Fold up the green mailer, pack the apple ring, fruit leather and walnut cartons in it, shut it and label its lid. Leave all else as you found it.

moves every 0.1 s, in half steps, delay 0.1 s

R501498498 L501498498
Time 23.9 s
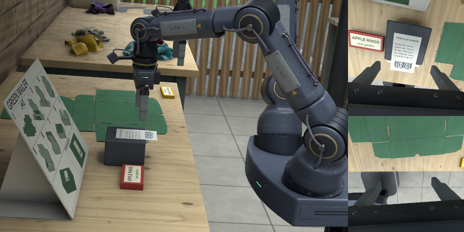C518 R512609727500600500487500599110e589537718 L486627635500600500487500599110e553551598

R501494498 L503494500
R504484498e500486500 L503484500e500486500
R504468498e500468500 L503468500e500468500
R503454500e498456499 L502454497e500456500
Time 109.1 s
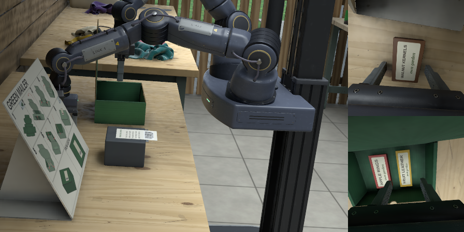C518 R463634749499600500491500600061e509520783 L424661664500600500401500489083e491576698

R496464592
R496486609
R497494612
R497498612
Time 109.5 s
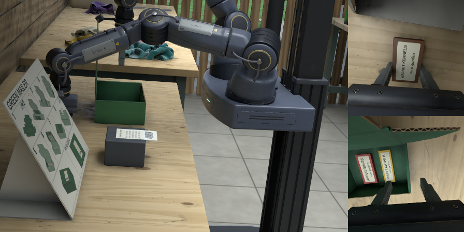C518 R462624769500600499491500600061e516515795 L424661664500600500401500489055e491576698

R497500612
R497500612 L503498500
R497498605
R498498590
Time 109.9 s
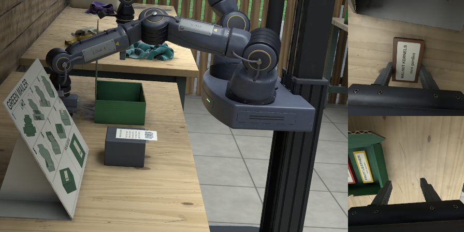C518 R461624792500600499491501600061e521515804 L424661665500600500401500489055e491576698

R498498563
R501500533
hold
R501498498
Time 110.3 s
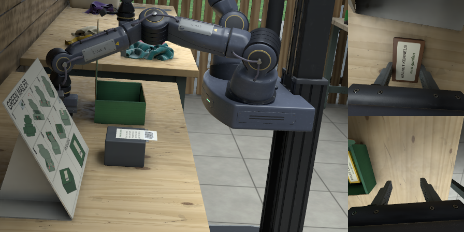C518 R461624804500600499491501600061e522516809 L424661665500600500401500489055e491576698

hold
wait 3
R502498497
hold
R501498498
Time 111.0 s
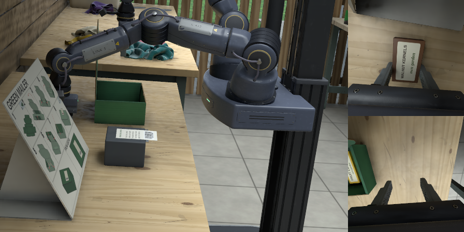C518 R461624804500600500491500600061e522516809 L424661665500600500401500489055e491576698

hold
hold
L502450504
L501402508
L500374513
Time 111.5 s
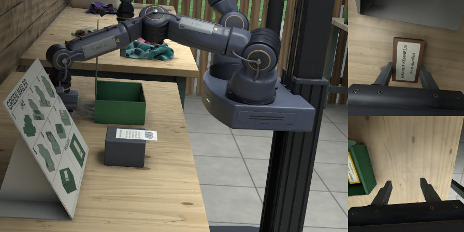C518 R461624803500600500491500600061e522516809 L424655665499600500401499489055e491574698

L504378511e514444508
L517384510501506498500e521442515
L538392513501512498500e530432527
L570418512500522500500e544422548
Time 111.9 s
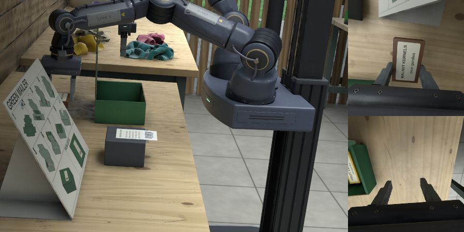C518 R461624804500600500491500600061e522516809 L426630668500600500400500492055e495560701

L598448513500532500500
L614472515500542500500
L620484517500552497500
L617494517500562497500e567434540
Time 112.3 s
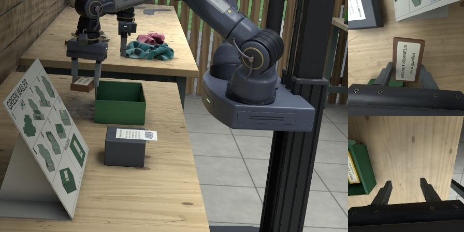C518 R461624804500600500491500600061e522516809 L446620670499600500401499517055e507542712

L610500519498568499500
L598502526498568499500
L590504537500568497500
L564506562498566499500e561466523
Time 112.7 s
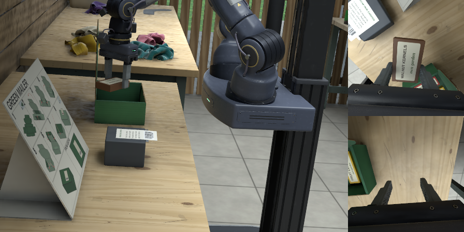C518 R461624804500600500491500600061e522516809 L468620675499600500420499561055e522528718

L537508587500564500500e553482532
L509508606500554500500e539498539
L491506613500544500500e526508539
L483506614500540500500e519514539
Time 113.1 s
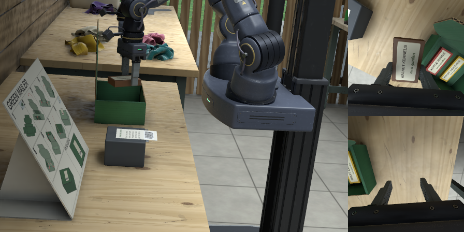C518 R461624804500600500491500600061e522516809 L474621694500600500453500588055e534523724

L481508616500540500500e514518535
L481516616502540501500e507524535
L483528604502534501500e498530533
L488562580502526501500e480540530
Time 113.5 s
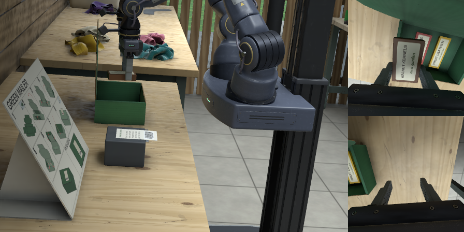C518 R461624804500600500491500600061e522516809 L470624719500600500480500598055e537527732

L494592545500516500500e465550524
L498614516e454556518
L500610503502502501500e453556513
L502584497e464544508
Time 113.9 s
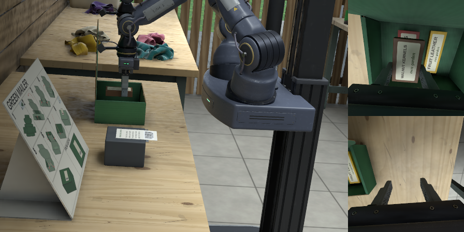C518 R461624804500600500491500600061e522516809 L469644728501600499490501600055e532537738

L502552497
L502528497
L501516498500500500517
L501506498
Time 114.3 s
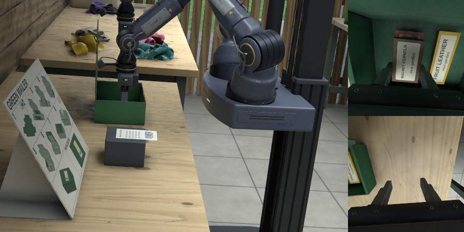C518 R461624804500600500491500600061e522516809 L469655728500600500490500600055e526544739

hold
hold
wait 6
L502500497
hold
